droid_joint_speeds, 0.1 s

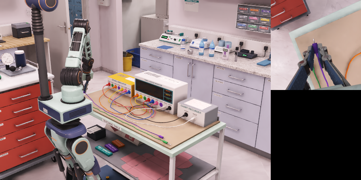R joints -38 41 5 110 35 17 -73, 384 409 88, 4 35 -94, 99 -14 -1, 12. Torso joints 431. Base. Camera -983 -1633 1036, 64 68 -36, 73 -69 0

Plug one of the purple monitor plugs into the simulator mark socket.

[-0.33, -0.12, -0.55, 0.00, 0.17, -0.12, 0.93, 1.00, 0.000, 0.000, 0.000, 0.00]
